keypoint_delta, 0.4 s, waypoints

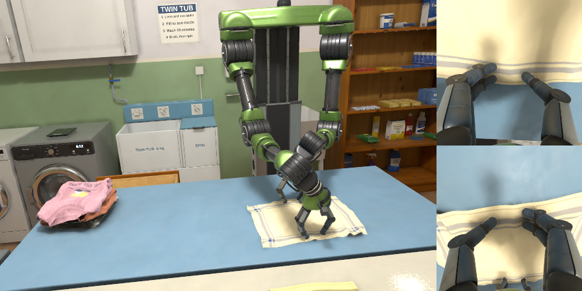R 276 591 870, -2 100 -1, -99 -2 -11, 41, tips 0 -29 145, 12 29 147, -12 29 146. L 257 591 1096, -1 100 0, -99 -1 -11, 41, tips 0 30 145, 12 -29 146, -12 -29 146. Base. Camera 1458, -2 31 95, 100 6 0

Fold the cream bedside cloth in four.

R500504500485500498510499501t500506500i500491500m500492501 L501503500509501502489501499t500494500i500506500m500505500 B500500500
